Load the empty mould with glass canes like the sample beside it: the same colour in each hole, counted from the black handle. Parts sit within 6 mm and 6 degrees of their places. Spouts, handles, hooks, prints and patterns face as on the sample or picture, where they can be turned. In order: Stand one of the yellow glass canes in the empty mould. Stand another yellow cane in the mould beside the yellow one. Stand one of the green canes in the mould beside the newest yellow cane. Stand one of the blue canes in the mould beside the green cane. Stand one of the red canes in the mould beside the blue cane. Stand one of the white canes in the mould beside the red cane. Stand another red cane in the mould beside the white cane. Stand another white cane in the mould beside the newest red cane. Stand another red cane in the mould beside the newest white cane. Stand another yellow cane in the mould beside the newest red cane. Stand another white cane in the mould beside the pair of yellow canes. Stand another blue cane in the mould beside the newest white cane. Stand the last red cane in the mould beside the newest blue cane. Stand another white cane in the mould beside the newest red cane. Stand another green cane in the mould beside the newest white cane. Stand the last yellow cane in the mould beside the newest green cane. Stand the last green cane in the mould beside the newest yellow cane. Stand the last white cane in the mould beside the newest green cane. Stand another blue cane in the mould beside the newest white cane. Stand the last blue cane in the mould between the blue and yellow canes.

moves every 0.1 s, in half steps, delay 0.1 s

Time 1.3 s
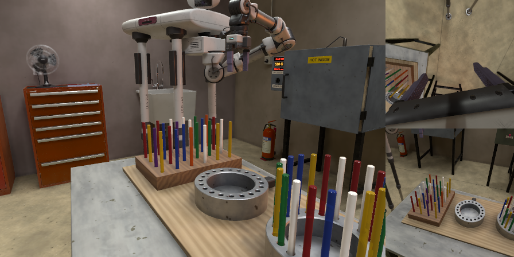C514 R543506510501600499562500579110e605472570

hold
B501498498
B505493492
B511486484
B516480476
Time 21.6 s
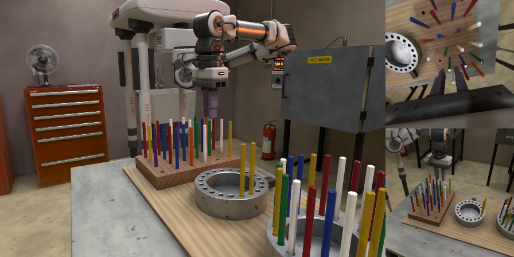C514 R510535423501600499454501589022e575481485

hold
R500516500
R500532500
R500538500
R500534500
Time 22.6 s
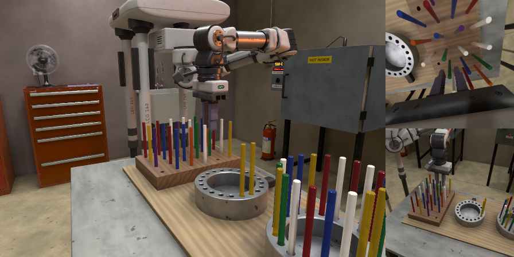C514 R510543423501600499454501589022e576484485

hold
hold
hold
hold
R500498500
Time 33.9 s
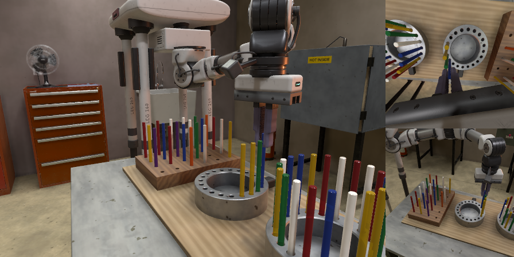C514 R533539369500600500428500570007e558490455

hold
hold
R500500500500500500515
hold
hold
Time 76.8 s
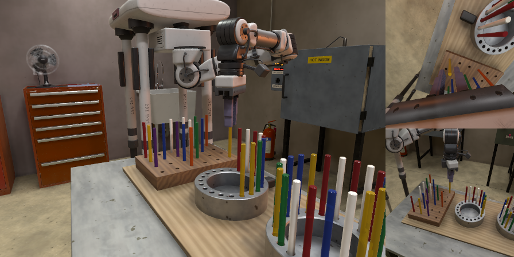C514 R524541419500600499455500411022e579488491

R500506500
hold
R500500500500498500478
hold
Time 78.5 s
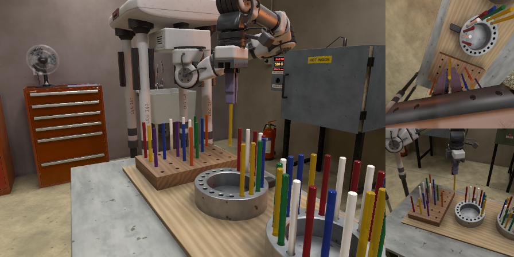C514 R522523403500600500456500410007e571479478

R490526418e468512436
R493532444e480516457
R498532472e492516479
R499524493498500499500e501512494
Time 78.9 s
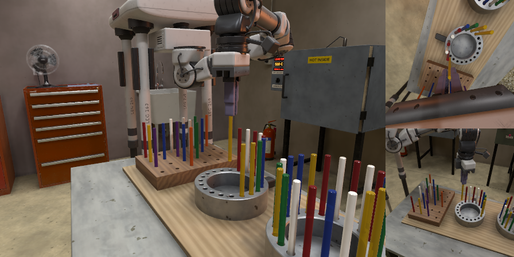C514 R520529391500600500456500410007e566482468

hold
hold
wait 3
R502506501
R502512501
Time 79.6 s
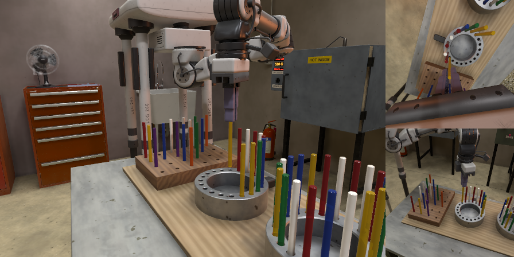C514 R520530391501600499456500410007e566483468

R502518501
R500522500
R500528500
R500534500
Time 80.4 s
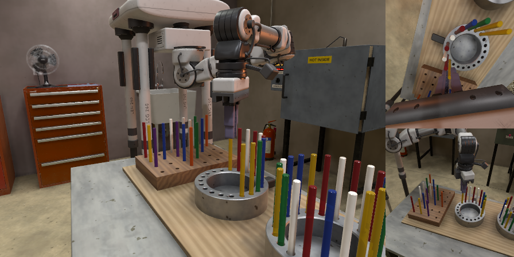C514 R520540391501600499456500410007e568487468

hold
hold
R500502500500500500515
hold
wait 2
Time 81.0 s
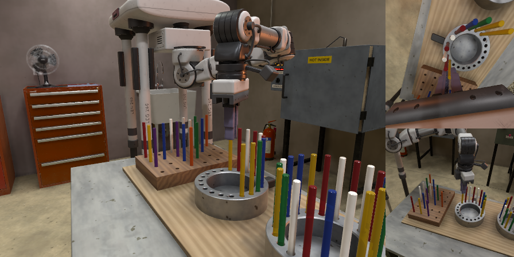C514 R520541391501600499456499410018e568488468

hold
hold
R500490500
R500474500
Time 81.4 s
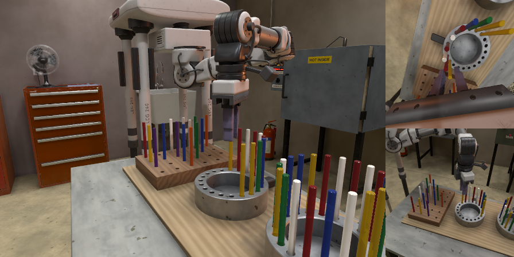C514 R520541391501600499456499410022e568487468

R500450500
R498422504
R484424525500498500500
R462454557500492500500
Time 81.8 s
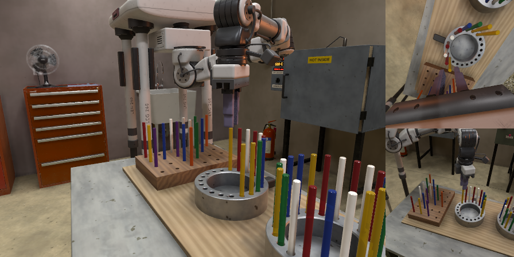C514 R520528392501600499456499410022e566480469

R446488581500486500500e511482532
R440506589502480501500e513488533
R439516593502476501500e510486529
R439518593502474501500e508484526
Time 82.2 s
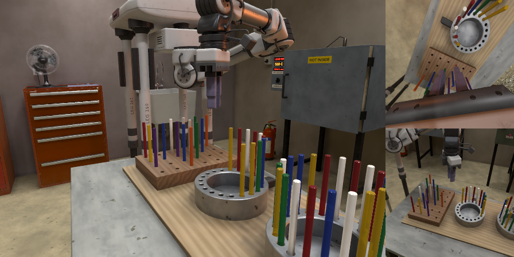C514 R508526409501600499466499406022e569476476

R445522583502476501500e508502515
R455532567502482501500e512530499
R470536545502488501500e510532494
R483532523e505520494
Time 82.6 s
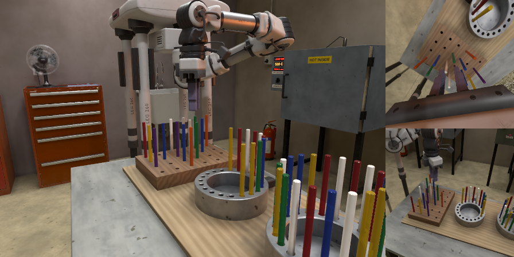C514 R498531425501600499481499402022e571479478

R494522508
hold
hold
hold
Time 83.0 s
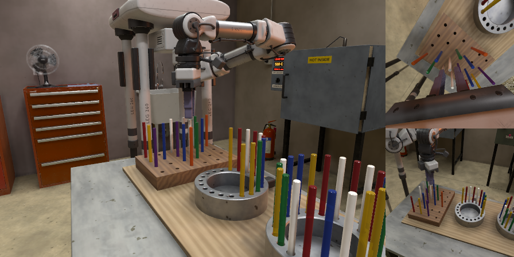C514 R496535427501600500483500402022e571481477

hold
hold
R500518500
R498534499
R498538499
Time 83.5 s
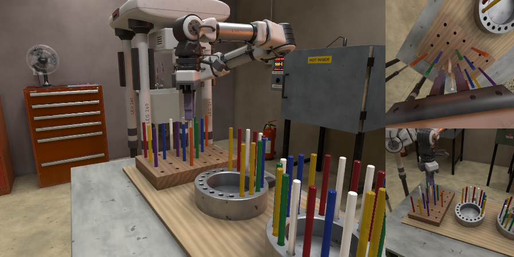C514 R496539426500600500483500402022e571482477

R500532500
R500520500
hold
hold
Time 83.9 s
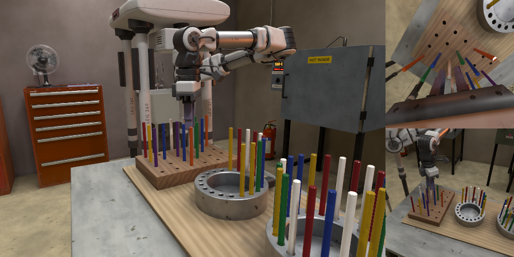C514 R496543426500600500482500402022e571484476

R500500500500500500478
hold
hold
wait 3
R500496500
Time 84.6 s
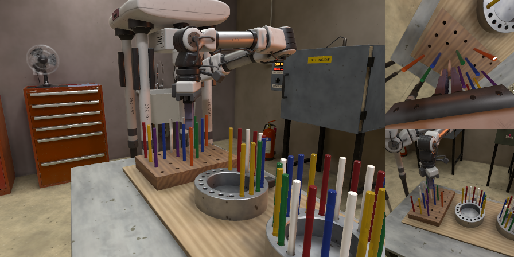C514 R496543426500600500482500402007e571484476

R500484500
R502466501
R502440501
R500418500
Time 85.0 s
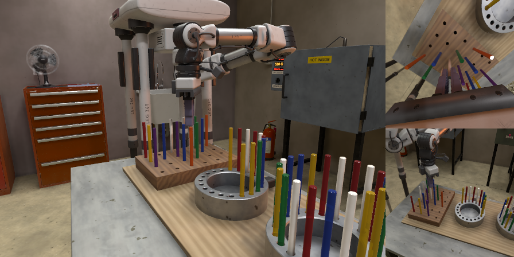C514 R496538426500600500483500402007e571480477

R500402500e490466506
R501398498500500500500
R502398490
R506402478
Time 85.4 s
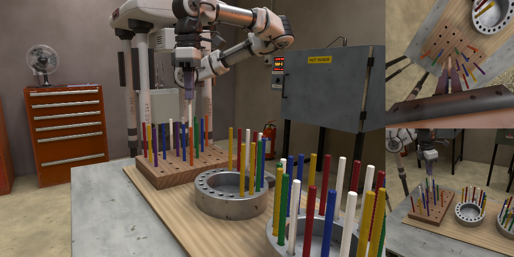C514 R497517426500600499483499402007e568472479

R514424451
R522454424
R528488407e478506457
R530512404e480518453
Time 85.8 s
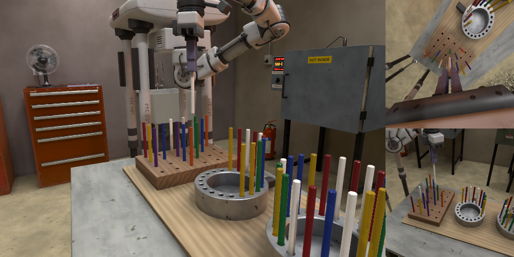C514 R500503414500600500483500402007e563468473

R530530404e480524453
R530538404e480526453
R527542405e478528452
R527544405
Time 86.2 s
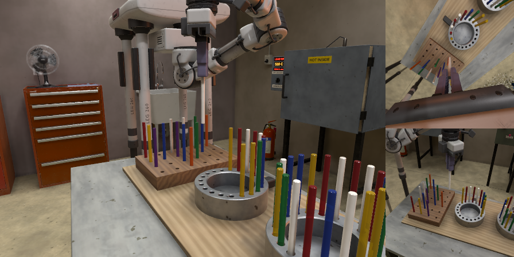C514 R506508394500600500483500402007e558474462

R529546405
R529546405
R528546407496500498500
R527548411
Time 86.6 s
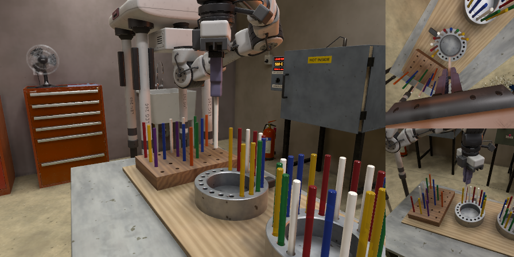C514 R512517374500600500483500402007e550480451

R521550428
R516550448
R510542469
R503532488
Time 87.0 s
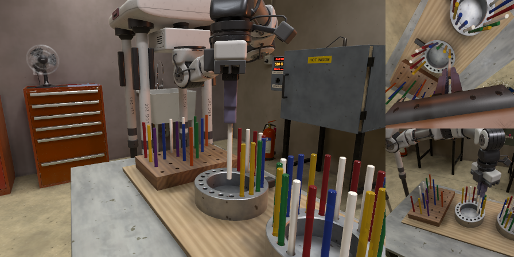C514 R516527360500600500483500402007e544485445

R501516498
hold
hold
hold
hold
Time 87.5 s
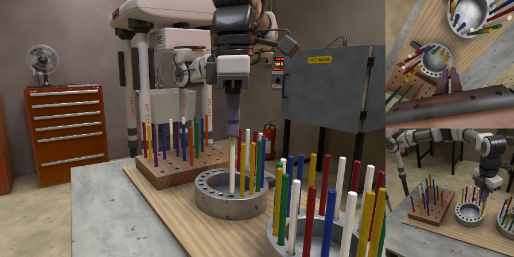C514 R517530360501600499483499402007e544486445

R499506502
R499512502
R500518500
R500522500
R499528502
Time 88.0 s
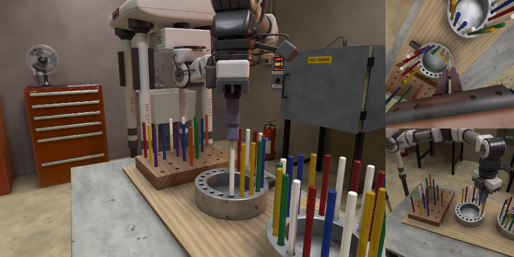C514 R516533360501600499483499402007e545488445

R499534502
R500532500
R500524500
R500512500
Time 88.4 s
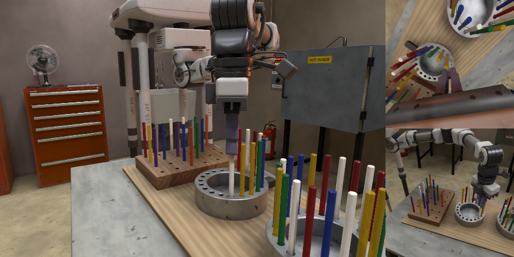C514 R516540360501600499483499402007e547491445

R500504500
hold
hold
R500502500500500500515
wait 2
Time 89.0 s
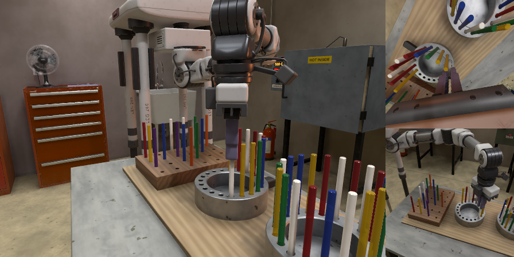C514 R516540360501600499483499402007e547491445

hold
hold
hold
R500490500
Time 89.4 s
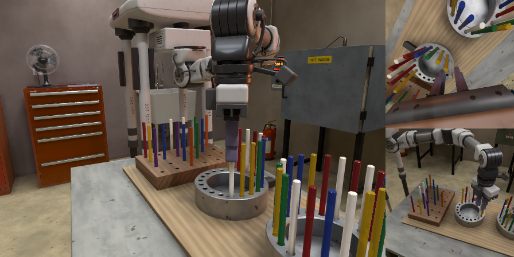C514 R516541360501600499483499402022e547491445

R500472500
R499446502
R496418505
R483414523500502500500
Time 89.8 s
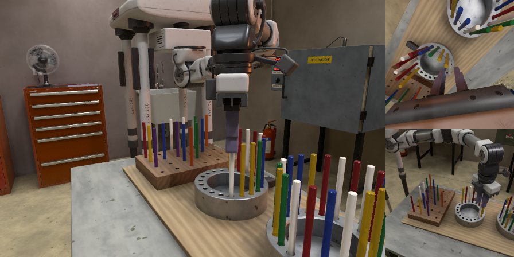C514 R516533360501600499483499402022e545486445

R463432555500506500500
R449464580502510501500e536480537
R444492591502514501500e540492537
R438512594502516501500e537500533
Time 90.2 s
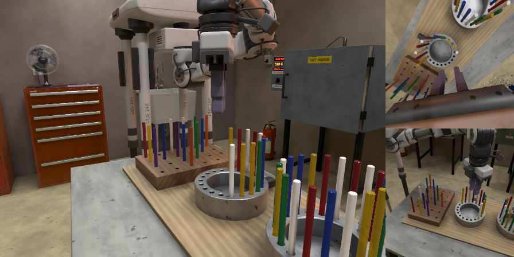C514 R508520373500600499477499403022e551480452

R437518596502516501500
R437520596502516501500
R438520594502516501500
R438522594502518501500
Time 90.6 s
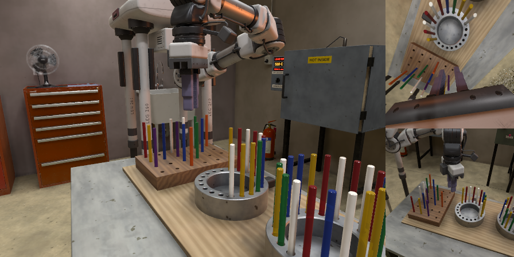C514 R495524393501600499466499406022e557480458

R438522594502518501500
R444524586502514501500e509510504
R452532573502512501500
R465536550501508503500
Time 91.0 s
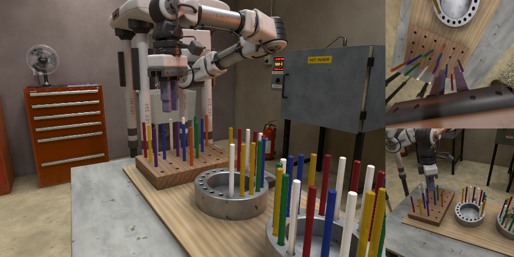C514 R482529412501600499455499411022e558481459

R482534525
R494524508
R499512502
hold
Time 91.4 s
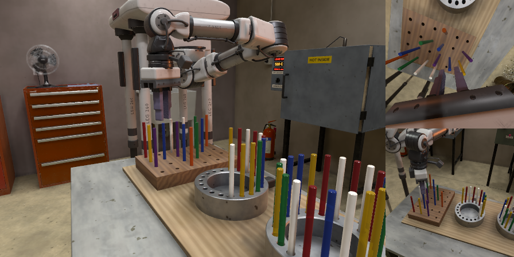C514 R479535417500600499453499412022e559483459

hold
hold
hold
R500516500
R500532500
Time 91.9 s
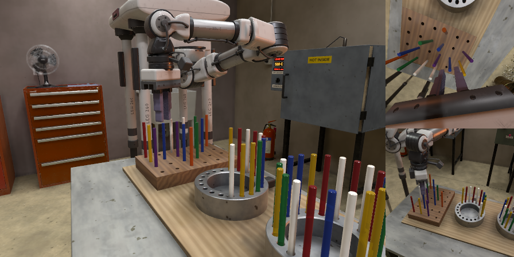C514 R479536417500600499453499412022e559483459

R498538499
R498534499
R500520500
hold
